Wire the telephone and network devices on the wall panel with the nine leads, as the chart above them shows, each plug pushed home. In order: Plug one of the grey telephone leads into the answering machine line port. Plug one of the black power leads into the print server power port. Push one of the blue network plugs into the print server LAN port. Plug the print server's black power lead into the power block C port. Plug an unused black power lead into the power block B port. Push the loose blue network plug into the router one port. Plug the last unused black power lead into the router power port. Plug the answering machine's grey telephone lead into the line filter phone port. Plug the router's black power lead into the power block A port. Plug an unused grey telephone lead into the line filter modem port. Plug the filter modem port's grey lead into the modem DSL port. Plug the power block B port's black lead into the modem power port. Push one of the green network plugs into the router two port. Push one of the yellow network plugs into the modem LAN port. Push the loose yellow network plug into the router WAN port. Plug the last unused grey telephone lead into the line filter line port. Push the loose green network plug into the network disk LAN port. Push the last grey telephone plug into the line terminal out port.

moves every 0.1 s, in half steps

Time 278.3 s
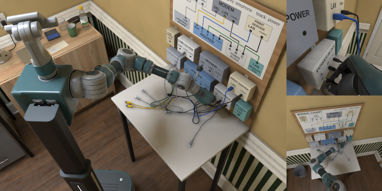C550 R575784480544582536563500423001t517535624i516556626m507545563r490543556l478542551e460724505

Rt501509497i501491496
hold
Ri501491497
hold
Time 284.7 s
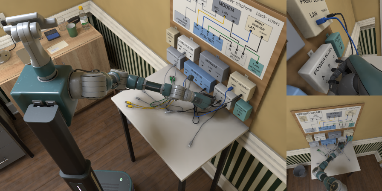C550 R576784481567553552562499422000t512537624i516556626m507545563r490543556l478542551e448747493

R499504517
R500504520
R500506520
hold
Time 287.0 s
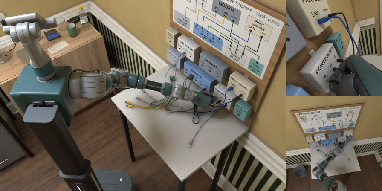C550 R577784483567553552562499421000t512537624i516557626m507545563r490543556l478542551e449746494

hold
R503510526
R505510527
hold
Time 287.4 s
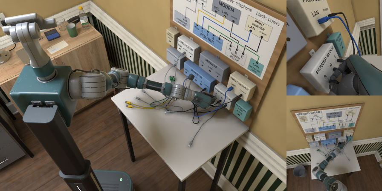C550 R577784483567553552562499421000t511537624i516557626m507545563r490543556l478542551e449746494

hold
hold
hold
hold
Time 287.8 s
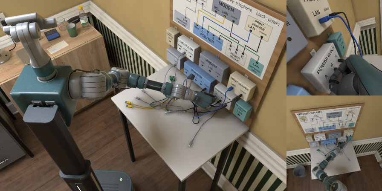C550 R577784483567552552562499421000t512537624i516557626m507545563r490543556l478542551e450746494

hold
R497504507
R494500495
R492500494
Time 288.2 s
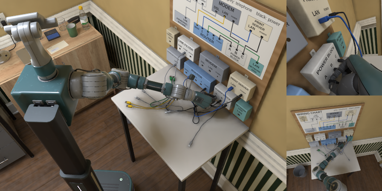C550 R577784483567553553563499422000t512537624i516557626m507545563r490543556l478542551e449747493

R491500496
hold
hold
Rt505526489i505471486m500500501r500500501
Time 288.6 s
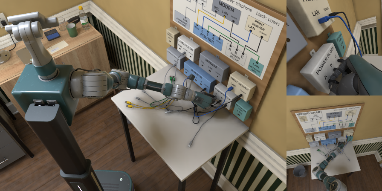C550 R577784483566553553563499422000t513537624i517556626m507545563r490543556l478542551e449747493

Rt503514495i502485493m500501503r500499502l501498502
Rt502499499i499501498m500500506r500498505l500499505
Rt502493500i499507499m500499506r500498509l501498505
Rt502492500i499507499m500499505l500499504
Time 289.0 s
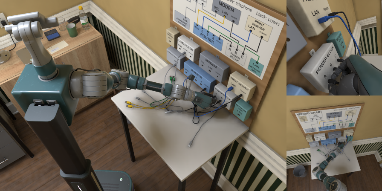C550 R577784483566553553563500422004t514533624i516560625m507545569r490540563l478540556e448748493

Rt501493501i499507500l500500502
Rt501498500i500503500m499500502r500500502l500500502
Ri500500501m499500502r500500502
R491494491t500501500i500499500l501499502
